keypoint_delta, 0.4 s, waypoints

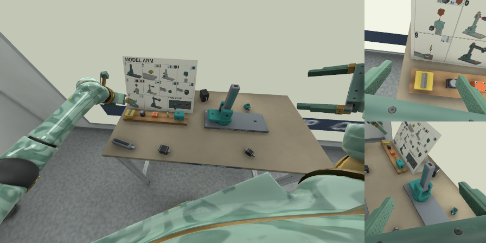R 373 226 296, -62 50 60, 47 -38 80, 110. L -310 432 475, 3 77 64, 98 10 -16, 110. Base. Head -18 52. Camera 579, 0 79 61, 100 0 0

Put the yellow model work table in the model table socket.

R500500500 L500527493503518463500543444
